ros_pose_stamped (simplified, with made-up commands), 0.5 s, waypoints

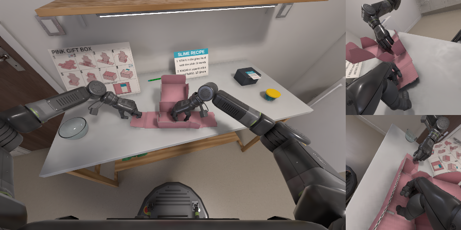R 479 -42 817, 1 -1 -100, 10 100 -1, 30, tips 15 23 124, 21 66 124, 4 70 125, -13 73 122, -27 74 110. L 487 224 813, 0 -5 -100, -2 100 -5, 26, tips 16 -19 106, 16 -75 107, 6 -44 74, -10 -40 66, -21 -39 59. Base. Head 0 48. Camera 106 1 1332, 62 0 -79, 0 -100 0
right_pose: {position: {x: 0.4785, y: -0.0422, z: 0.8167}, orientation: {x: 0.048, y: 0.999, z: -0.004, w: 0.004}}
right_gripper: {position: 0.0302}
right_thumb: {thumb_x: 0.0151, thumb_y: 0.0228, thumb_z: 0.1238}
right_index: {index_x: 0.0208, index_y: 0.0662, index_z: 0.1242}
right_middle: {middle_x: 0.0040, middle_y: 0.0698, middle_z: 0.1246}
right_ring: {ring_x: -0.0125, ring_y: 0.0727, ring_z: 0.1215}
right_little: {little_x: -0.0271, little_y: 0.0740, little_z: 0.1096}
left_pose: {position: {x: 0.4871, y: 0.2244, z: 0.8131}, orientation: {x: 0.008, y: -1.000, z: 0.026, w: 0.001}}
left_gripper: {position: 0.0260}
left_thumb: {thumb_x: 0.0162, thumb_y: -0.0185, thumb_z: 0.1063}
left_index: {index_x: 0.0165, index_y: -0.0755, index_z: 0.1074}
left_middle: {middle_x: 0.0062, middle_y: -0.0436, middle_z: 0.0740}
left_ring: {ring_x: -0.0096, ring_y: -0.0401, ring_z: 0.0657}
left_little: {little_x: -0.0213, little_y: -0.0388, little_z: 0.0592}
base: {forward: 0.0000, left: 0.0000, turn_left: 0.000}
head: {pan: 0.002, tilt: 0.830}

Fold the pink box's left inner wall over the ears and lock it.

right_pose: {position: {x: 0.4765, y: -0.0434, z: 0.8012}, orientation: {x: 0.047, y: 0.999, z: -0.003, w: 0.001}}
right_gripper: {position: 0.0332}
right_thumb: {thumb_x: 0.0149, thumb_y: 0.0234, thumb_z: 0.1243}
right_index: {index_x: 0.0209, index_y: 0.0711, index_z: 0.1253}
right_middle: {middle_x: 0.0038, middle_y: 0.0711, middle_z: 0.1255}
right_ring: {ring_x: -0.0125, ring_y: 0.0726, ring_z: 0.1215}
right_little: {little_x: -0.0272, little_y: 0.0740, little_z: 0.1096}
left_pose: {position: {x: 0.4870, y: 0.2176, z: 0.8075}, orientation: {x: 0.005, y: -0.996, z: 0.092, w: 0.001}}
left_gripper: {position: 0.0261}
left_thumb: {thumb_x: 0.0168, thumb_y: -0.0182, thumb_z: 0.1062}
left_index: {index_x: 0.0165, index_y: -0.0756, index_z: 0.1074}
left_ring: {ring_x: -0.0097, ring_y: -0.0403, ring_z: 0.0658}
left_little: {little_x: -0.0210, little_y: -0.0389, little_z: 0.0594}
head: {pan: 0.004, tilt: 0.832}
